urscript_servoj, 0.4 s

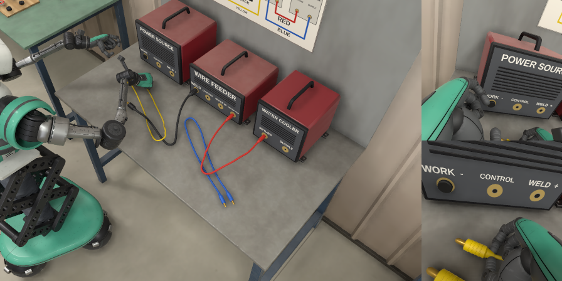R joints 63 40 -57 87 35 -61 81, 670 -179 -6, 18 38 -91, 88 -48 -3, 0, tips 18 36 105, 20 55 106, 7 45 63, -10 43 56, -22 42 52. L joints 59 19 -43 91 35 -46 72, 660 -54 153, 21 -79 -57, -98 -15 -16, 25, tips 16 -19 107, 17 -74 108, 6 -44 75, -10 -40 66, -22 -39 60. Torso joints 198. Base. Camera -339 -1256 1398, 51 34 -79, 57 -82 2
servoj([1.0942, 0.7059, -0.9962, 1.5122, 0.6164, -1.0569, 1.4054]) # right
rq_move(255) # right
set_thumb([0.018, 0.036, 0.105]) # right
set_index([0.020, 0.055, 0.106]) # right
set_middle([0.007, 0.045, 0.063]) # right
set_ring([-0.010, 0.043, 0.056]) # right
set_little([-0.022, 0.042, 0.052]) # right
servoj([1.0283, 0.3384, -0.7563, 1.5897, 0.6056, -0.8064, 1.2617]) # left
rq_move(189) # left
set_thumb([0.016, -0.019, 0.107]) # left
set_index([0.017, -0.074, 0.108]) # left
set_middle([0.006, -0.044, 0.075]) # left
set_ring([-0.010, -0.040, 0.066]) # left
set_little([-0.022, -0.039, 0.060]) # left
set_torso([0.198])
set_base([0.000, 0.000, 0.0000])

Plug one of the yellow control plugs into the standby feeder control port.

servoj([1.1021, 0.7078, -0.9913, 1.5186, 0.6260, -1.0717, 1.3996]) # right
set_thumb([0.018, 0.043, 0.102]) # right
set_index([0.020, 0.049, 0.103]) # right
set_ring([-0.010, 0.042, 0.057]) # right
rq_move(190) # left
set_thumb([0.016, -0.019, 0.106]) # left
set_middle([0.006, -0.043, 0.075]) # left
set_little([-0.021, -0.040, 0.060]) # left
set_base([0.000, 0.000, 0.0001])
